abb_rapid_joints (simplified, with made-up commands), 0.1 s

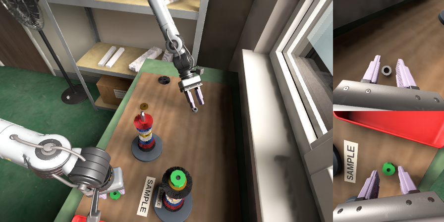R joints -11 4 -10 79 -5 -68 -111, 321 -199 55, 0 0 -100, -80 -60 0, 45. L joints 17 35 -66 51 -1 18 -141, 464 265 58, 58 -49 -65, -65 -76 0, 38. Torso joints 724. Base. Camera 516 -263 615, -23 60 -77, 92 38 2
T_ROB_R: MoveAbsJ [-11.2,3.8,-10.3,79.4,-5.1,-67.5,-110.9], v10, fine, tool0;
T_ROB_R: g_MoveTo 44.9;
T_ROB_L: MoveAbsJ [17.3,35.0,-65.8,50.8,-1.0,17.7,-141.1], v10, fine, tool0;
T_ROB_L: g_MoveTo 38.1;
Set_torso [724.5];
Set_base [0.0,0.0,0.0];

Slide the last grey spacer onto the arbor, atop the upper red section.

T_ROB_R: MoveAbsJ [-11.2,3.9,-10.3,79.5,-5.2,-67.6,-110.9], v10, fine, tool0;
T_ROB_L: MoveAbsJ [17.9,32.6,-66.2,46.3,-0.8,19.8,-141.5], v200, fine, tool0;
Set_base [0.1,0.1,0.0];
